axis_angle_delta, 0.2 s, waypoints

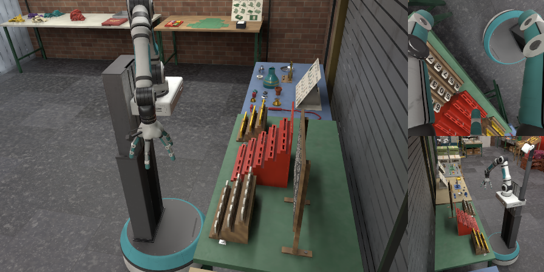R 169 -435 370, 0 0 -100, 0 100 0, 158, tips 0 -90 147, 85 -28 147, 53 73 147, -53 73 147, -85 -28 147. Base. Camera 569 -1501 1144, -15 83 -54, 99 15 -5

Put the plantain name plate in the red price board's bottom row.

position: -0.1 0.0 -2.1; rotation: -1.00 -0.03 0.09 0.1
base: 0.0 0.0 0.0
